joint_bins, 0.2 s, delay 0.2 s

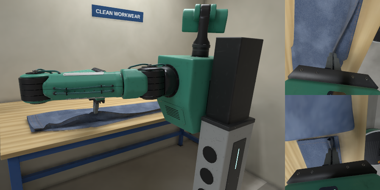R joints 62 79 -70 131 72 -80 -39, 452 -362 840, 20 1 -98, -98 -1 -20, 3. L joints 83 71 -86 130 -104 83 -30, 469 318 872, 20 1 -98, -98 -1 -20, 2. Torso joints 542. Base. Camera -531 705 1248, 79 -55 -25, -56 -83 5

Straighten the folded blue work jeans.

123 135 126 136 115 141 134 8 121 135 124 142 107 121 138 0 128 128 128 128
